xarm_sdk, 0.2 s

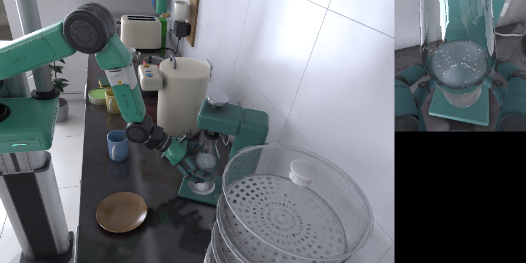R 256 644 977, 25 81 -52, 96 -29 0, 73, tips 18 -45 147, 18 44 147, -18 44 147, -18 -45 147. Camera 901 359 1622, -76 29 -58, 27 96 12
arm.set_servo_cartesian([256.2, 643.7, 976.6, -179.9, -58.4, 72.9])
arm.set_gripper_position(494)
arm.move_thumb(18.4, -45.4, 146.7)
arm.move_index(18.4, 43.9, 146.5)
arm.move_middle(-18.4, 44.5, 146.8)
arm.move_ring(-18.4, -44.7, 146.9)

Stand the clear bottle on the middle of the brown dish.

arm.set_servo_cartesian([256.4, 643.3, 976.8, -180.0, -58.4, 72.9])
arm.set_gripper_position(377)
arm.move_thumb(18.4, -32.4, 145.7)
arm.move_index(18.4, 22.9, 143.5)
arm.move_middle(-18.4, 22.5, 143.8)
arm.move_ring(-18.4, -23.7, 143.9)
